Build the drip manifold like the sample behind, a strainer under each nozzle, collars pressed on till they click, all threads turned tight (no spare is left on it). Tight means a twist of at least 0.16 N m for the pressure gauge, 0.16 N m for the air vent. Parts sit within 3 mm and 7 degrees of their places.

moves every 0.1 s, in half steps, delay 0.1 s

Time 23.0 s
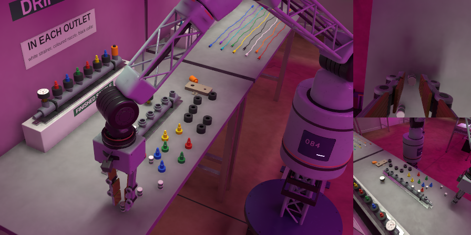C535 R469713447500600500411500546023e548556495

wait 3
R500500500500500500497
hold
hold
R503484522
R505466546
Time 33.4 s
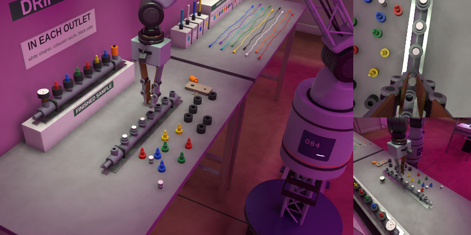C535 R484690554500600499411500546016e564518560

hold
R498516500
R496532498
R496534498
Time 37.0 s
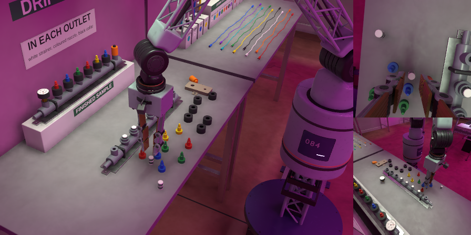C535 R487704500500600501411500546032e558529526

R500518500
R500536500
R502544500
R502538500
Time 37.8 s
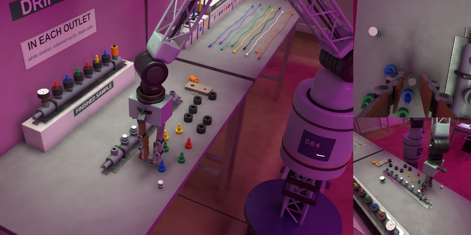C535 R487713500500600500411500546032e554534525

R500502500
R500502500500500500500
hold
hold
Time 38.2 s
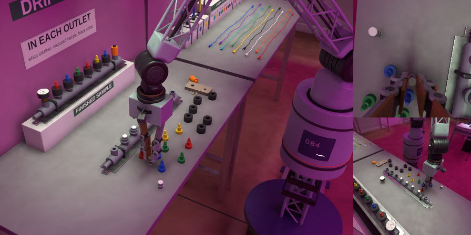C535 R487713500500600500411500546017e553534525

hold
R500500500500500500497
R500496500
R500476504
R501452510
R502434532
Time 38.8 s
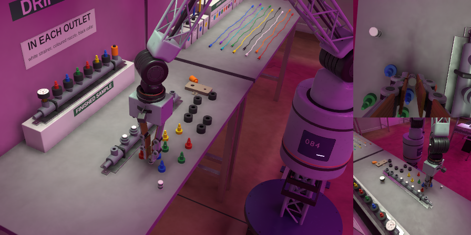C535 R487710500500600500411500546016e556531526

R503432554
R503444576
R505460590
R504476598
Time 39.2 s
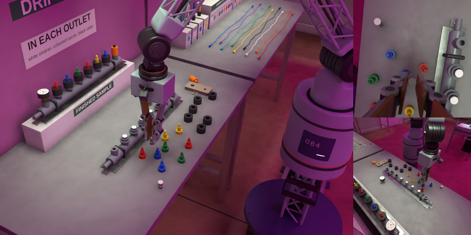C535 R488697511499600499411500546017e562523535

R504482598
R504484598
R506484600
R506482600
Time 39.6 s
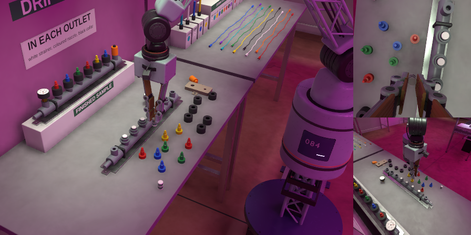C535 R489692535500600498411501546016e566517551

R504484600
R504488600
R504492596
R503504576
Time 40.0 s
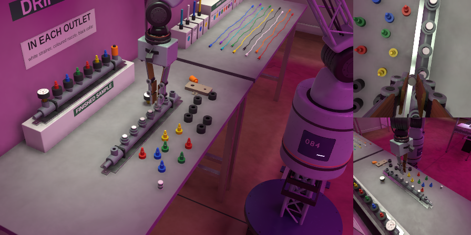C535 R490689557500600498411501546016e568515563

R503514550
R501512524
hold
hold
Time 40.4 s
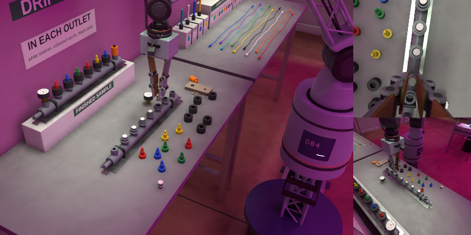C535 R491690567500600498411501546016e567515567

R498502498
hold
hold
hold
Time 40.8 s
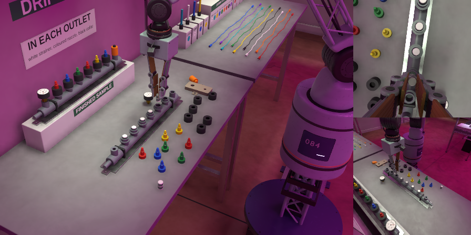C535 R491691567500600500411500546016e567516566

hold
hold
R500516500
R498532502
R498534502
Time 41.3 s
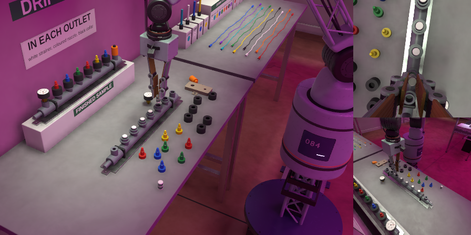C535 R491694567500600500411500546016e565517567

R502528500
R502528500
R500530500
R500518500
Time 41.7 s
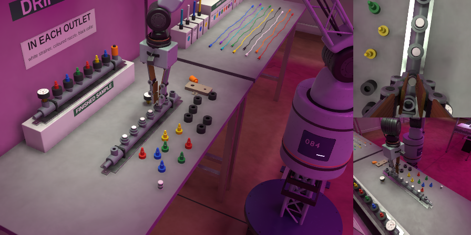C535 R491701567500600500411500546016e560521567

hold
R500500500
hold
R500500500500500500512
hold
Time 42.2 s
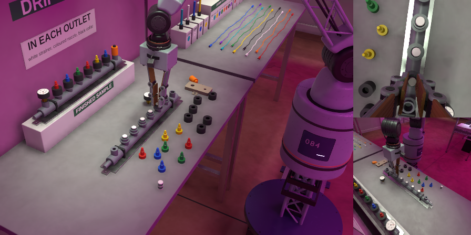C535 R491701567500600500411500546016e560521567

hold
hold
hold
hold
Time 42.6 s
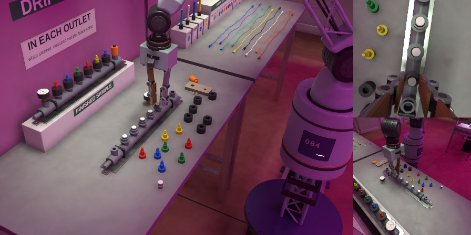C535 R491701567500600500411500546029e560521567

R501478490
R501458476500500500503
R505456446
R505472420
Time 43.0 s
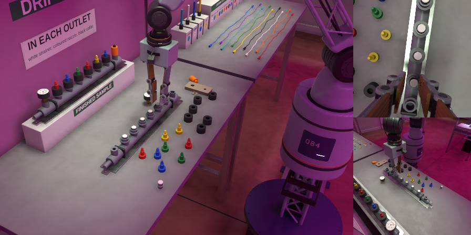C535 R491695563500600500411500546029e563519565

R506492401
R506504397
R506512397
R506510399
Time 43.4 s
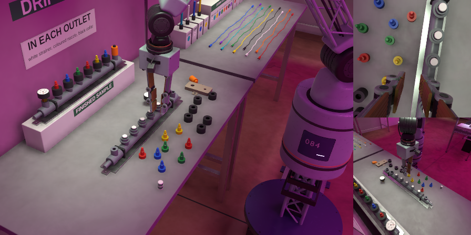C535 R492694542500600501411500547032e566517553

R506512399
R506512397
R506510397
R506510399
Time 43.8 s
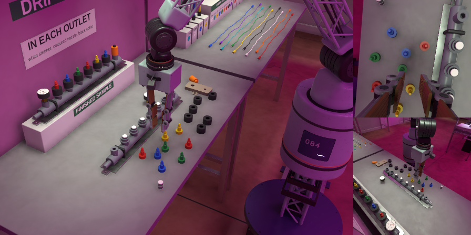C535 R494696519500600501411499546032e565520540

R506512397
R506512397
R508512397
R506512397
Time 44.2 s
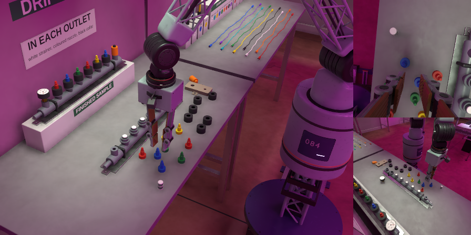C535 R495699494500600501411499546032e565524523

R506514399
R504514404
R505518424
R503522448
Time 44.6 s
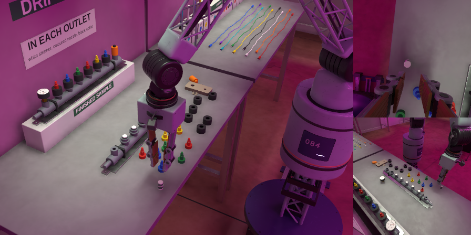C535 R496701475500600502411499546032e565528513

R500514474
hold
hold
hold
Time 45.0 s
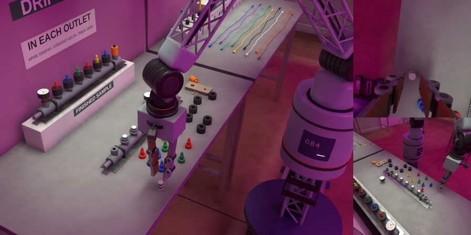C535 R497704470500600501411500546032e565531509

R498520500
R498538500
R498546500
R500536500
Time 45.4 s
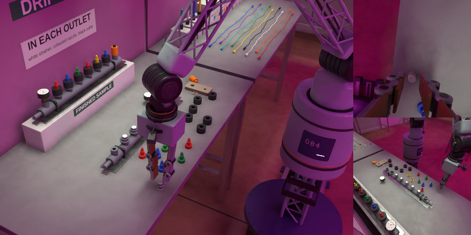C535 R496710470500600500411500546032e561534507

R500522500
hold
hold
R500498500500500500483
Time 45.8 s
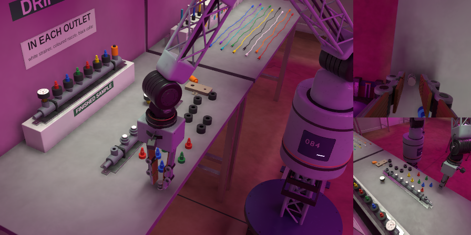C535 R496713470500600500411500546032e560536507

hold
R500502500
hold
hold
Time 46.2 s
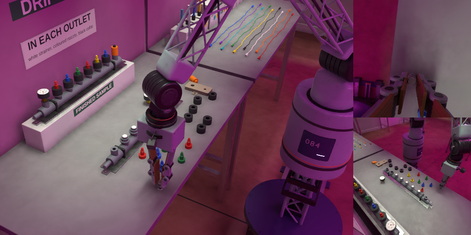C535 R496713470500600500411500546017e560536507

hold
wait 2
R500476508
R501450520
R501438550
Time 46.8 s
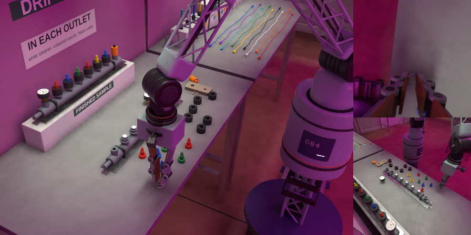C535 R497708472500600500411500546017e562532509

R501448576500500500500
R502464596
R502476602
R498486604
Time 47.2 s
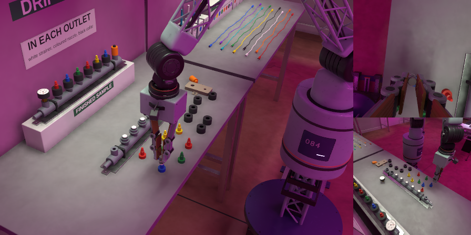C535 R497699492499600499411500546017e566523523

R500486606
R502486606
R500486604
R500486604
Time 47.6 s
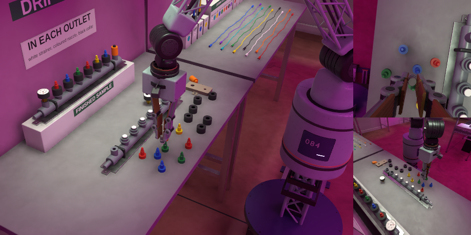C535 R497696512500600498411500546017e567520534

R500486606
R502486606
R500486604
R502486606
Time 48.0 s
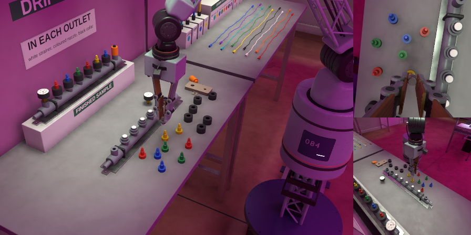C535 R497693538500600498411501546017e569515551

R502486606
R500486606
R500486606
R500490606
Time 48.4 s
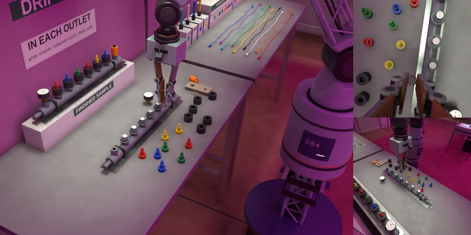C535 R498689561500600498411501546017e572512564

R500494602
R499506580
R499514556
R498512528
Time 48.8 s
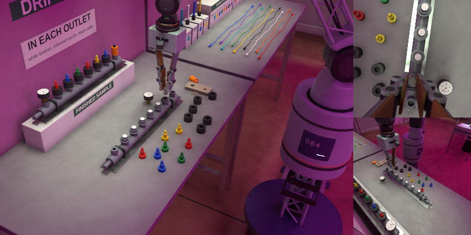C535 R498690579500600498411501546017e571513574

R498504508
hold
hold
R498516500
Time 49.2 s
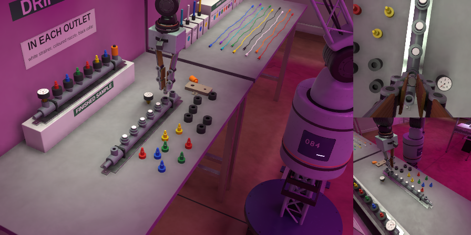C535 R498691580500600499411500546017e571513574

R498532500
R498534500
R500526500
R500526500
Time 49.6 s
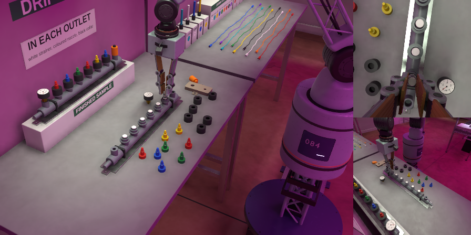C535 R497697580500600500411500546017e566517574

R500530500500500500497
R500520500
hold
hold
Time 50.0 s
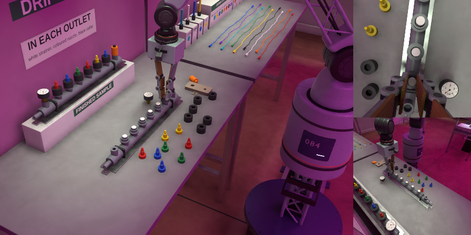C535 R497701580500600500411500546016e563519575

hold
R500500500
hold
hold
R500500500500500500512
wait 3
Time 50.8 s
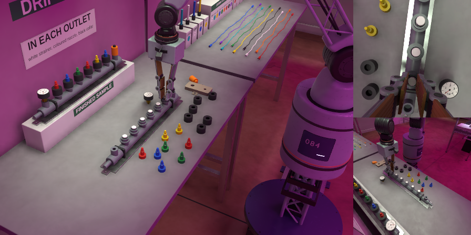C535 R497701580500600500411500546029e563519575

hold
hold
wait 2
R500478492
R499458478500502500512
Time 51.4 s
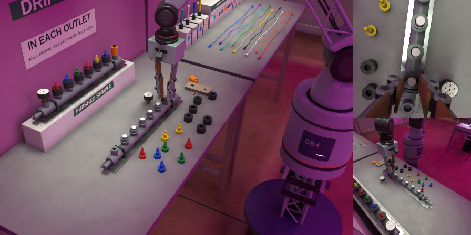C535 R498701580500600500411500546029e564518574

R497458448500506500500
R493478418500508500500
R492494402500510500500
R494506400500510500500
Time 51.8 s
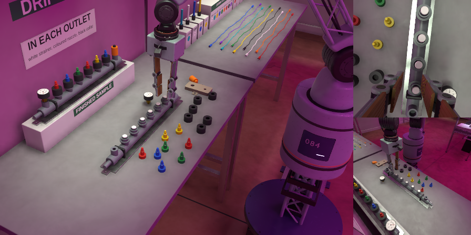C535 R497694569500600500413500550041e568515568

R492514402498510500500
R492514400498510500500
R494514400498510500500
R494516400496510500500
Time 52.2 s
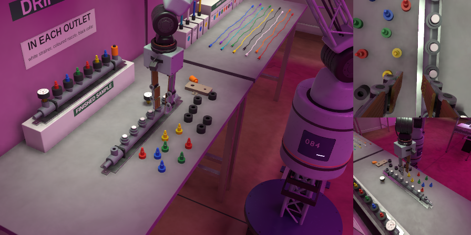C535 R495696545500600502418499557041e565518551

R494516402496510500500
R492514402496510500500
R494516402496510500500
R494520408496510500500
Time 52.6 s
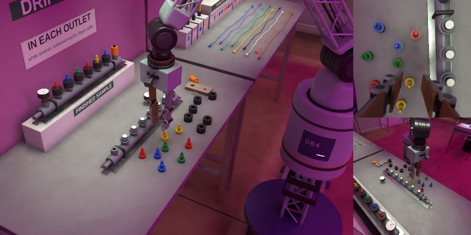C535 R494699523500600502423499564041e563522538

R496522426496506500500
R495522450496504500500
R497514476
hold
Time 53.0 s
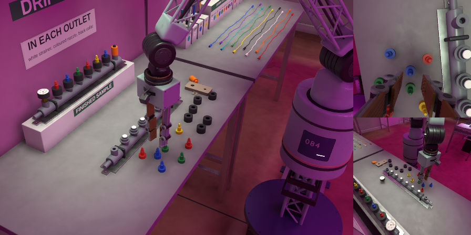C535 R493703509501600502426499567041e561525531

hold
hold
R502528500
R502556498
